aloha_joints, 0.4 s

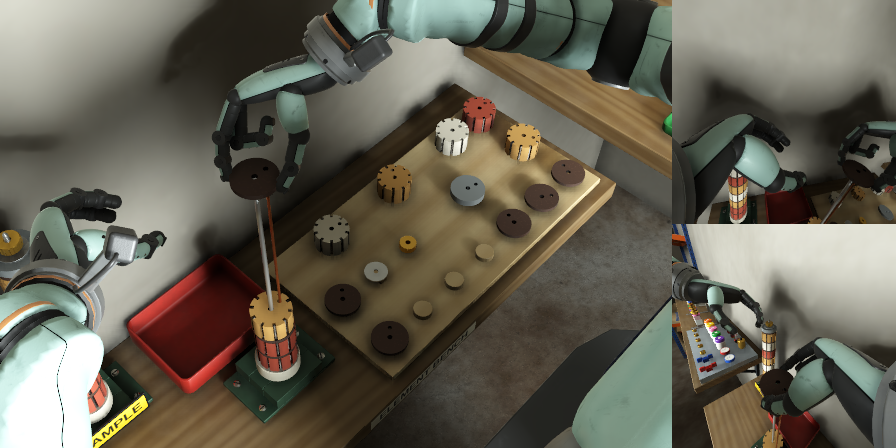R joints 62 30 -36 108 89 -81 80, 455 62 353, -30 56 -77, 88 48 1, 24, tips 13 13 104, 13 63 106, 6 37 54. L joints 27 45 4 126 91 -85 91, 469 181 380, 8 -81 -57, -100 -9 -1, 40, tips 13 -13 104, 18 -65 105, 4 -66 105. Torso joints 267. Base. Camera 32 378 949, 44 -43 -79, -71 -70 -2
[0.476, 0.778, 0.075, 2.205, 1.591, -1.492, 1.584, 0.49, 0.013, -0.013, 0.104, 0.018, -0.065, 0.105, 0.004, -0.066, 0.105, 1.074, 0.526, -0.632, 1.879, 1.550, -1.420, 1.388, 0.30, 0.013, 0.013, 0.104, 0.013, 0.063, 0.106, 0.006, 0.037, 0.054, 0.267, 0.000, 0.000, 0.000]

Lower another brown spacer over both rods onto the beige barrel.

[0.476, 0.778, 0.075, 2.205, 1.591, -1.492, 1.584, 0.50, 0.012, -0.013, 0.104, 0.018, -0.065, 0.105, 0.004, -0.066, 0.105, 1.056, 0.519, -0.640, 1.883, 1.519, -1.406, 1.370, 0.12, 0.014, 0.030, 0.101, 0.014, 0.047, 0.102, 0.006, 0.037, 0.054, 0.267, 0.000, 0.000, 0.000]
